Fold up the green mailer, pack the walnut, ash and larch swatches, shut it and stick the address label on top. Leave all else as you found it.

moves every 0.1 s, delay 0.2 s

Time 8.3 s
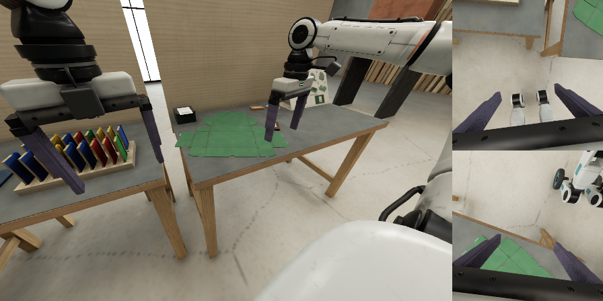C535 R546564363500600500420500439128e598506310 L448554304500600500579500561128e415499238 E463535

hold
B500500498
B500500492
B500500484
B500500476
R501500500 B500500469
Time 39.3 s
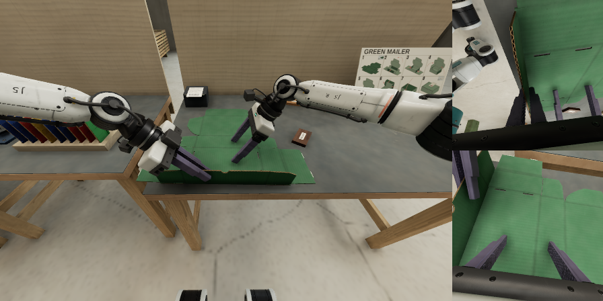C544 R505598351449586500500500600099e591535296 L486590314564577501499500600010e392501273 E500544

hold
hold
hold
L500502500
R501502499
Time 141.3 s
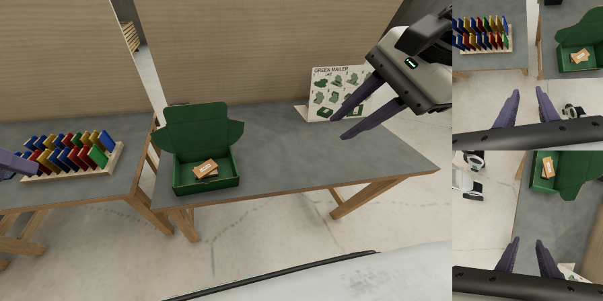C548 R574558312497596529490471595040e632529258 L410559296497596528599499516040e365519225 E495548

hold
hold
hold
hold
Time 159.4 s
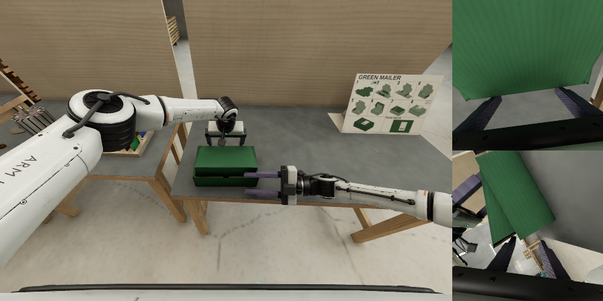C549 R516628321404522516508579440055e619565266 L498631371500595531400500499128e447541301 E500548

R503500494
R508497487 L501498499
R524489487 L500481500
R539481490 L500463501
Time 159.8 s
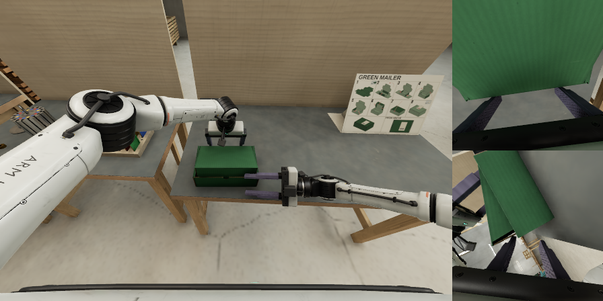C549 R518627318404522517508579439055e621564264 L498631371500595531400500499128e447541301 E500548

R545477492 L499459489
R542479493 L500465474
R526486496 L499472465
R509495498 L499479459e480471496
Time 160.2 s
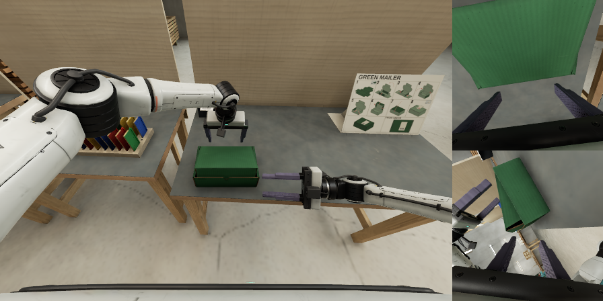C549 R535619314404523517508579439055e630555254 L498615366500595531400500500128e441529301 E500548

L499487455e483474495
L500495454e487480495
L500505457
L500514462
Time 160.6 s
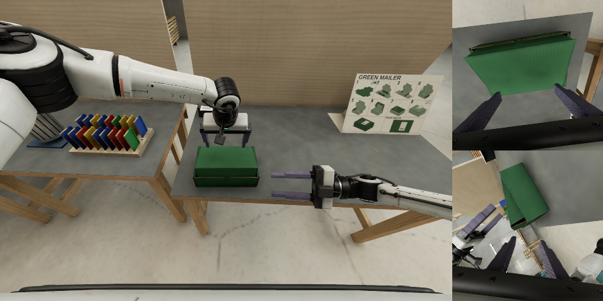C549 R538617314404523517508579439055e631554253 L498609347500595532400500500128e433518299 E500548

L500520474
L500523486
L500524493
L500525494499500500500
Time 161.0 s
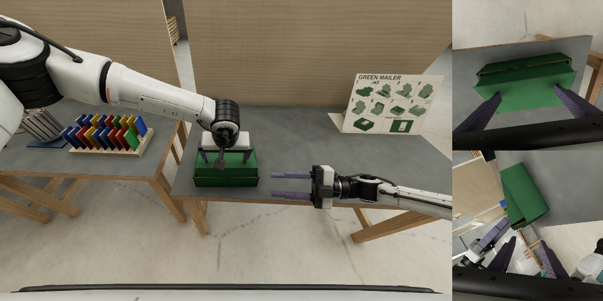C549 R538617314404523517508579439055e631554253 L498616336500595532400500500128e432519299 E500548

L500520496
L500514498
L500507500
hold
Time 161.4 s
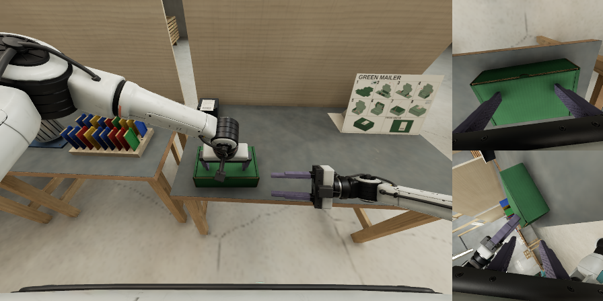C549 R538617314404523517508579439055e631554253 L498624334500595531400500499128e434524300 E500548

L500501500
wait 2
R512483498499501496484 L496481506503503495460
R525466496499503490500 L490462513506506490460e459477490
R533463494498505483500 L480457521508507483460e439482483
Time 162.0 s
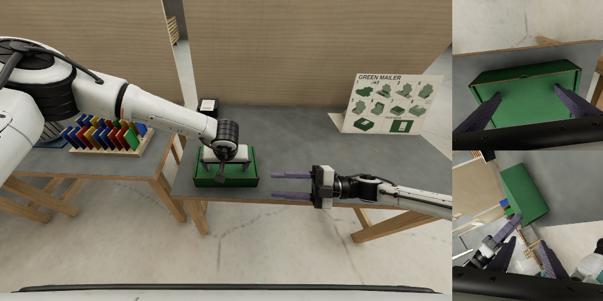C549 R539615313405525517509578438055e632551250 L497622335503595532400502501128e430523300 E500548

R537469493497506478500 L472467525509507478500e424497475
R538471494497507477500 L466479528508504476460
R537472494497507477500 L464487529505500476460
R537470493497507476500 L462494530503496476460
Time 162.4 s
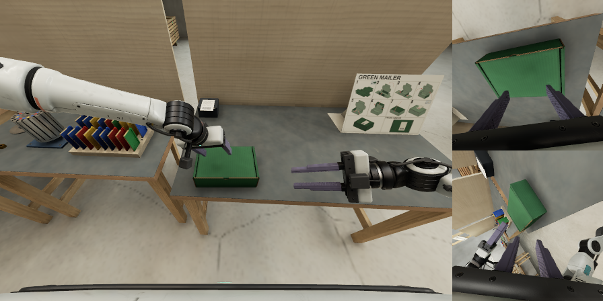C549 R555600311418552525526571435039e638538230 L487608345533584542406531512088e401520290 E500548

R537467493496507474500 L461497531501493475460
R534463493496508473500 L460500531501490475466
R531460494496508473500 L460502532501486476500
R526457494496508474500 L461504530500484478500
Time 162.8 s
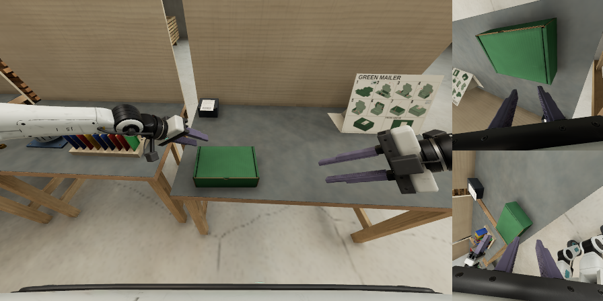C549 R571585308447579530542555428039e638536220 L470606358557566549423563505035e382531276 E500548

R521454494496507474500 L463504528500483479500
R515452494496507473500 L465505527501481480500
R510453495496507475500e490478561 L467506526501479481500
R505470497497505484500 L469505524502478482500
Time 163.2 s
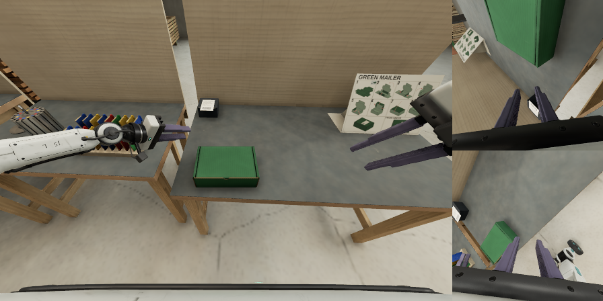C549 R580565306485594531551534421039e637533235 L453608370560547565448584488035e376550267 E500548

L470504523503478484500
R500500499 L472502523504477485500
L476498523506477485500
L483490520507478487500
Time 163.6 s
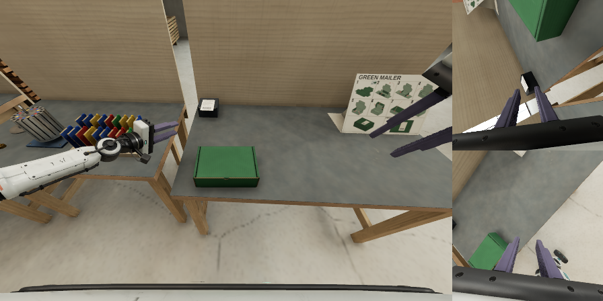C549 R582557305500596529551525418039e635528245 L440609381545530584476595479035e377561262 E500548

L491484516506481490500
L497487509504488495500
hold
hold
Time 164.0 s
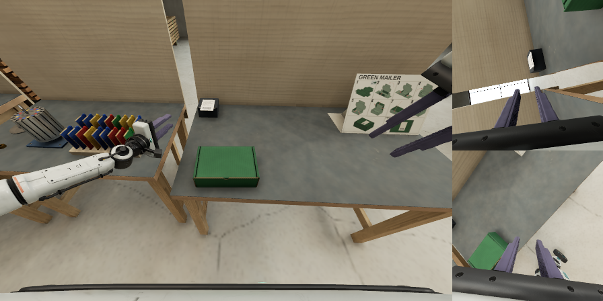C549 R582557305500596529551525418039e634528245 L435604387524517595496598483035e380565265 E500548

hold
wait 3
R500500499
hold
hold
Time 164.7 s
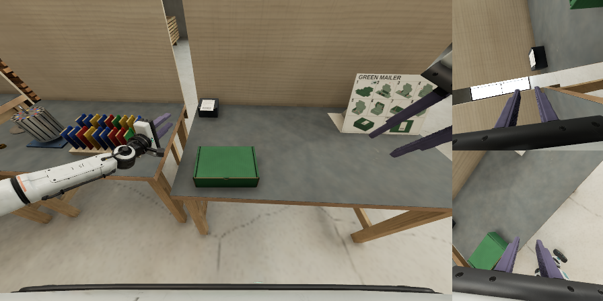C549 R582557305500596529551525418039e635528245 L435604387524517596496599483035e380565265 E500548

hold
B504500496
B517500486
R500501501 B533499472
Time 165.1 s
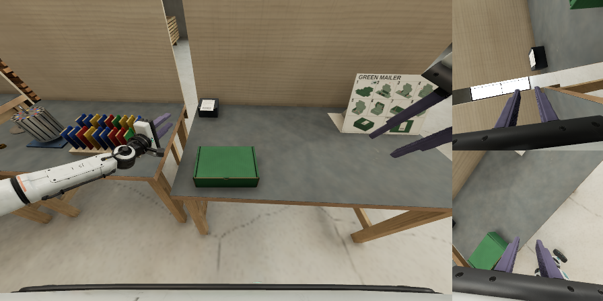C549 R582557305500596529551525418039e635528246 L435604387524517596496599484035e380565265 E500548

L502502504 B544498462
B547498460
R501500499 B541499466
B526500477
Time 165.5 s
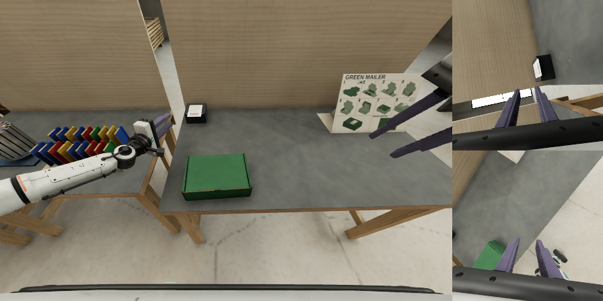C549 R582558305500596529551525418039e635528245 L435604387524517596496599483035e380565265 E500549

L499499498 B509500491
R499499498 L498498497
hold
hold
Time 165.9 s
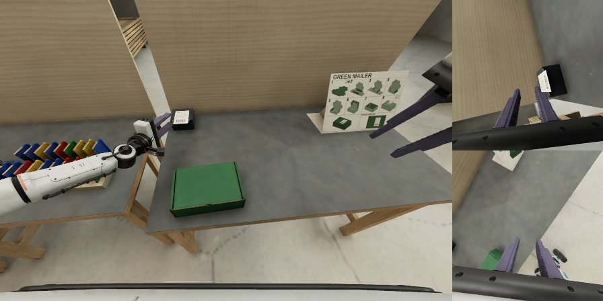C549 R582557305500596529551525418039e635528245 L435604388524517596496599484035e380565265 E500549

hold
hold
L502514506
L504529513
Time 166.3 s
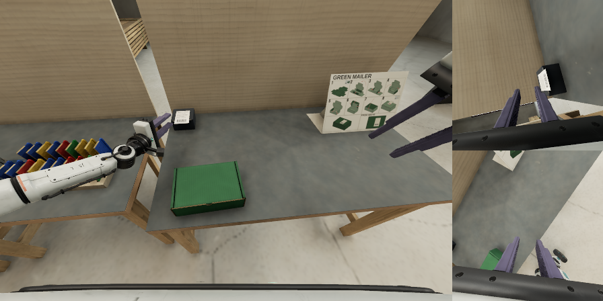C549 R582558305500596529551525418039e635528245 L435604388524517596496599484035e380565265 E500548

L506534518
L506528519
L504517512
L501506504
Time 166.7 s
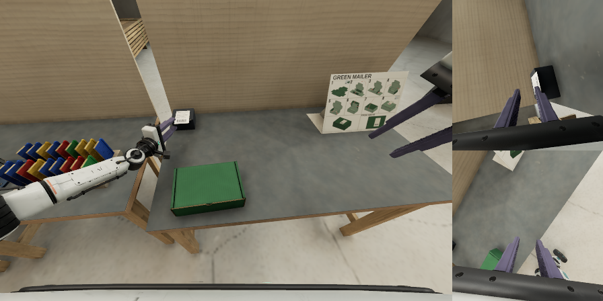C549 R582558305500596529551525418039e635528245 L437617395524517596496599484035e389575269 E500548

hold
L499500500
hold
L500502502
L503511512
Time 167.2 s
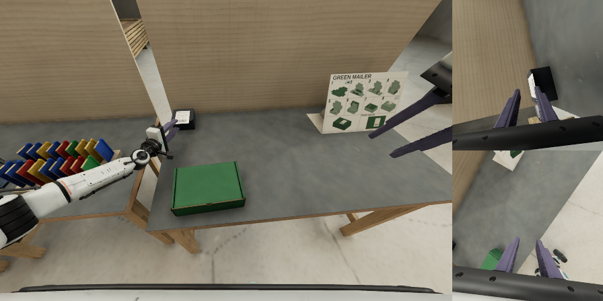C549 R582558305500596529551525418039e635528245 L437618396524517596496599484035e391576269 E500548

L507521523e530511517
L507519526
L506509524
L503503517
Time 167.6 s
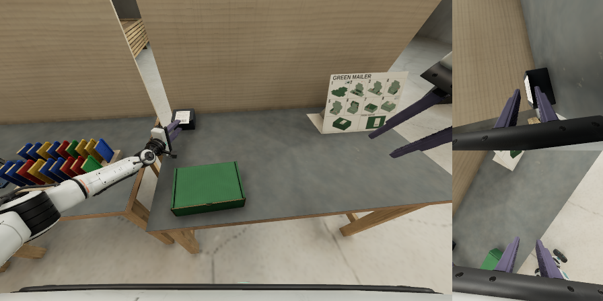C549 R582558305500596529551525418039e635528245 L439625403524517596496599484035e401580275 E500548

L502501510
hold
hold
hold
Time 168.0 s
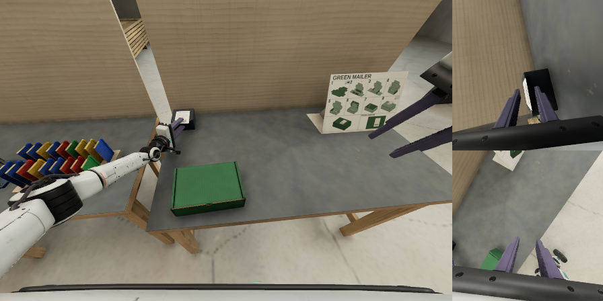C549 R582558305500596529551525418039e635528245 L440626409524517596496599484035e407578280 E500548

L500501500499500500465
hold
hold
hold
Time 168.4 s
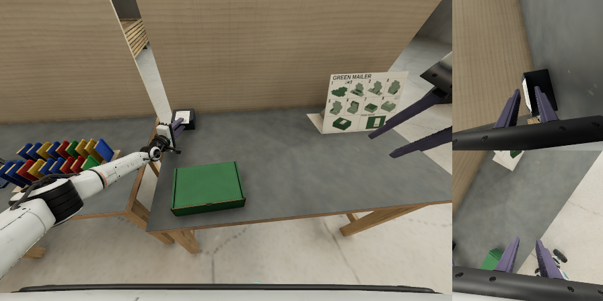C549 R582558305500596529551525418039e635528245 L440626409524518596496598483035e407578280 E500548

hold
hold
hold
L500504500
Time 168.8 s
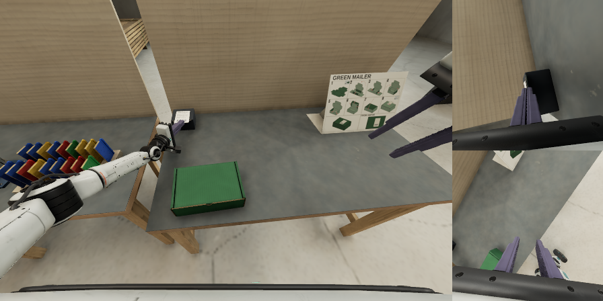C549 R582558305500596529551525418039e635528245 L440625409524516596498599484000e406578280 E500548

hold
hold
L499499500499500503500
L499492500
L499480499
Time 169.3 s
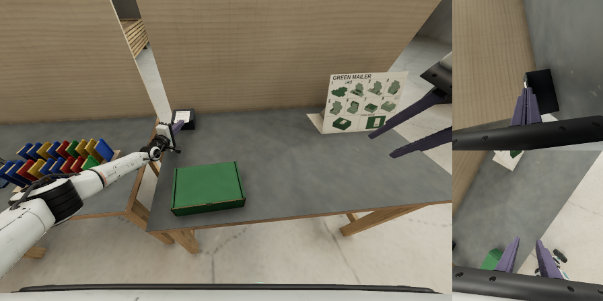C549 R582558305500596529551525418039e635528245 L440625409524516596497599484000e406579280 E500548

L501470497
L504468490
L507471483
L509474477
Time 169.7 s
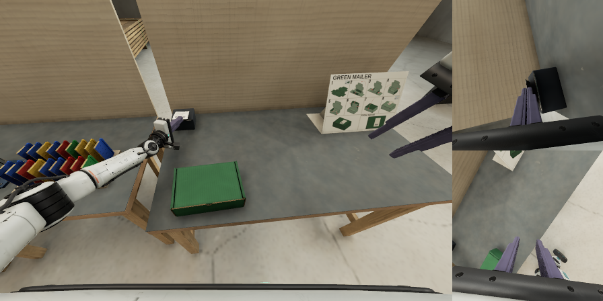C549 R582558305500596529551525418039e635528245 L440615408523517596496598483000e398576277 E500548

L517478468499501500500
L525483461497503500500e477476493
L530491458495504500500e483480495
L533497459495503499500e490488496
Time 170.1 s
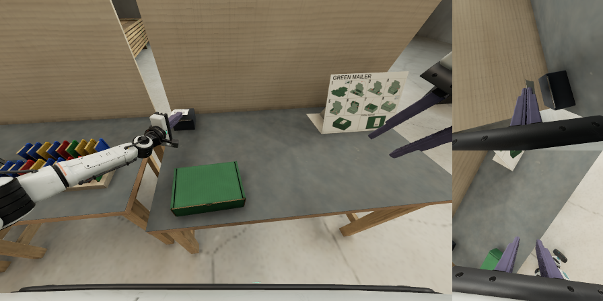C549 R582558305500596529551525418039e635528245 L447605395524519595495598482000e387565274 E500548

L535502460495503499500e496495498
L536505461495504500500e500499500
L537507461495504500500e503502502
L539508461495504499500e506504504
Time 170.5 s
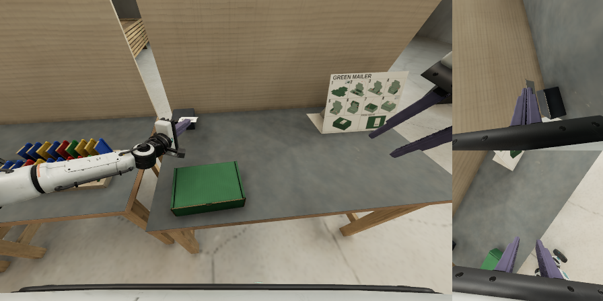C549 R582557305500596529551525418039e635528245 L461604378529526592495597474000e385562273 E500548

L538507462495503499500e509506506
L538506462495503500500e511507508
L539504461495504500500e514508509
L539502461495504500500e517509510
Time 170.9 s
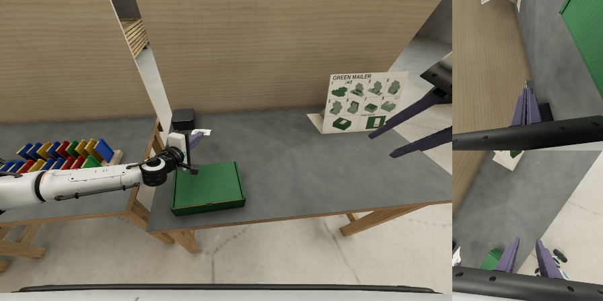C549 R582558305500596529551525418039e635528245 L477607361533533589494594468000e388564275 E500548

L538499462496503500500e520509512
L538495463497502500500
L537490463498501500500
L532488468
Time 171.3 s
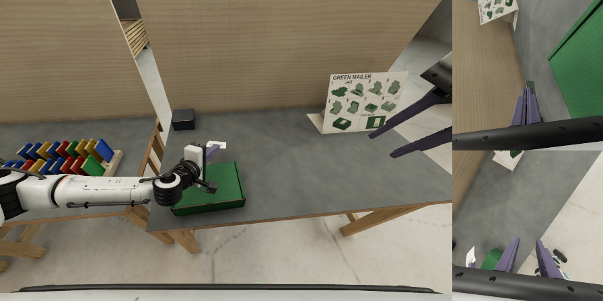C549 R582558305500596529551525418039e635528245 L494607344537538585492592462000e397569280 E500548

L518492482
hold
hold
hold
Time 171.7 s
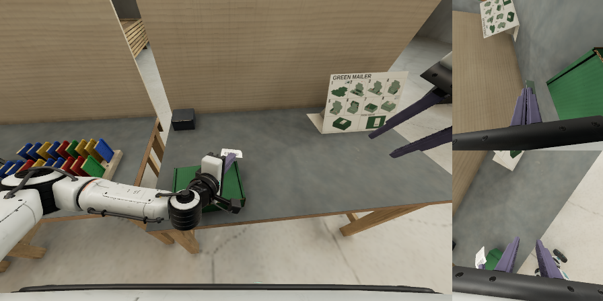C549 R581558305500596529551525418039e634528245 L505603333538539584492592461000e405572283 E500548

B498500503
B489500514
B475499532
R499499498 L498499498 B462498547
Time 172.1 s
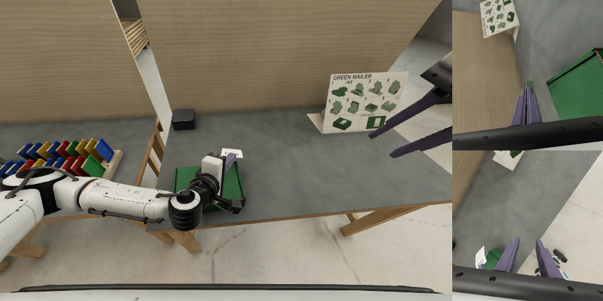C549 R582558305500596529551525418039e634528245 L505603333538539584492592461000e404572281 E500548

B457498554
R499499500 B460499550
B471499538
R501501501 B486499519
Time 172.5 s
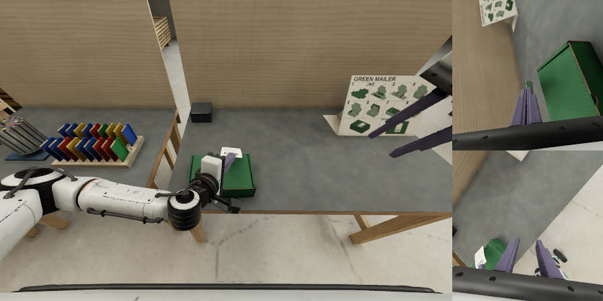C549 R581558305500596529551525418039e634528246 L504603334538539584492592461000e403572280 E500548

L502501502
hold
hold
hold
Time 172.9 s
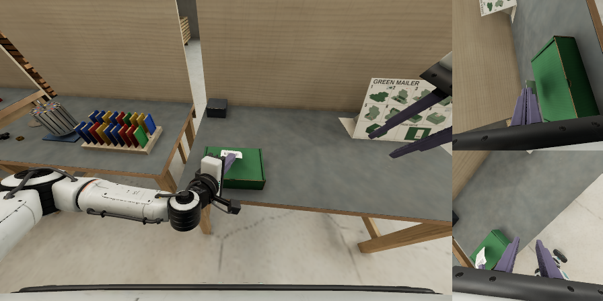C549 R581558305500596529551525418039e634528245 L505603333538539584492592461000e404572283 E500548

hold
hold
L501515498
L501530497
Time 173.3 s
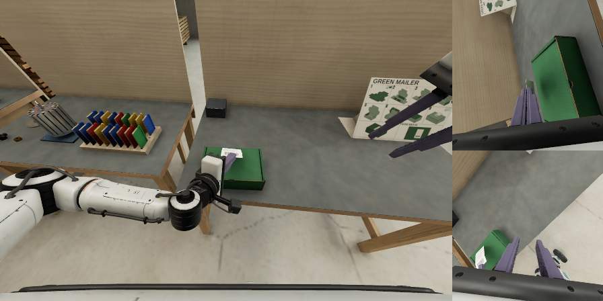C549 R581558305500596529551525418039e635528245 L505603333538539584492592461000e404572283 E500548

L501533497
L500529499
L500524500
L500518500500500500510e502504498
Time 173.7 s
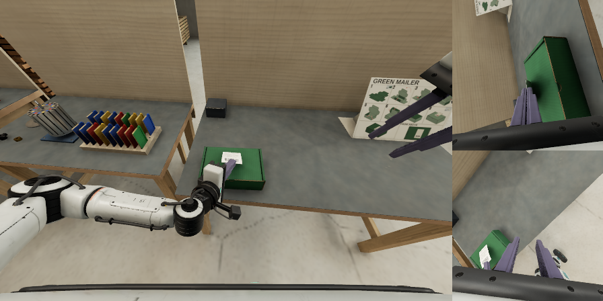C549 R581558305500596529551525418039e635528245 L505614333538539584492592461000e405578279 E500548

L500509500500500500509
hold
hold
hold
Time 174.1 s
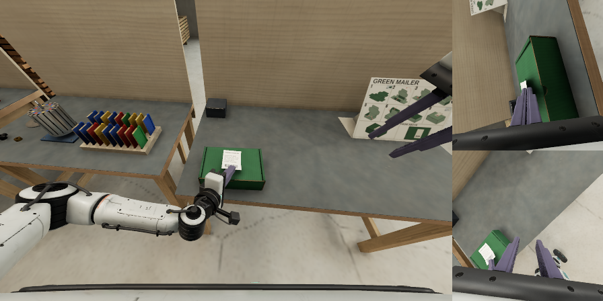C549 R581558305500596529551525418039e635528245 L505621333538539584492592461002e406580279 E500548

hold
L500500498
L500500493
L500500487
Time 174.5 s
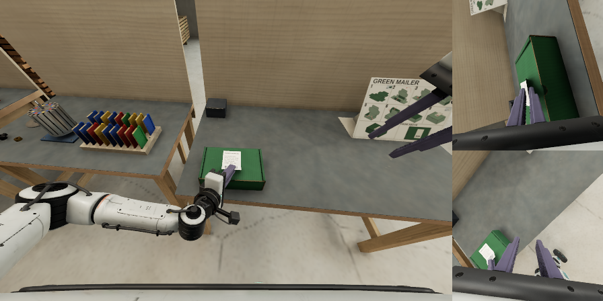C549 R581558305500596529551525418039e635528245 L505621333538539584492592461008e406580279 E500548

L499499483
L499497483498500500500
L499494491489499500500
L499490499479499501500
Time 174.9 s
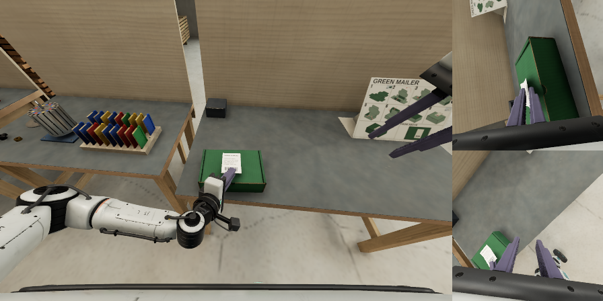C549 R581558305500596529551525418039e635528245 L505621327538539584492592460008e405581277 E500548

L500489504475499501500
L500490505474499501511e501469521
L500493506474499501500e502469519
L500496507474499500524e504473515
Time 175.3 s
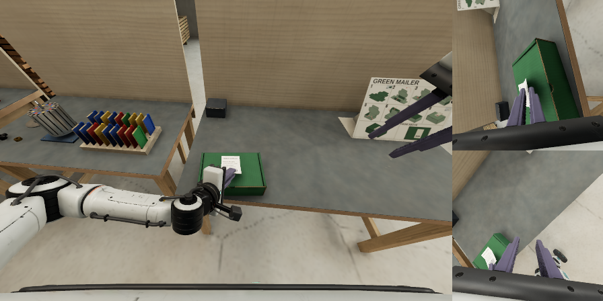C549 R581558305500596529551525418039e635528245 L505617327536563569492576435008e405571284 E500548

L500501509474499500500
L501504511474499501526
L501506513474499501500
L500507514474499500500
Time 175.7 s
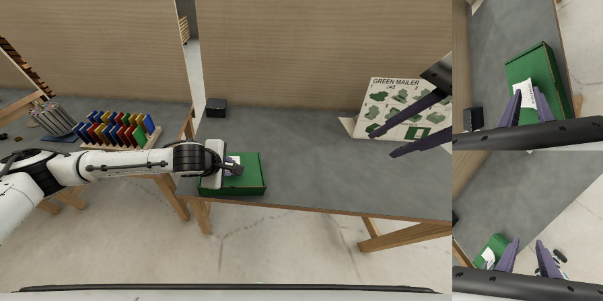C549 R581558305500596529551525418039e635528245 L504615331535584541493546411042e408561290 E500548

L500507516474498500500
L500507516476498500500
L500504510485499500500
L500501504495500500500
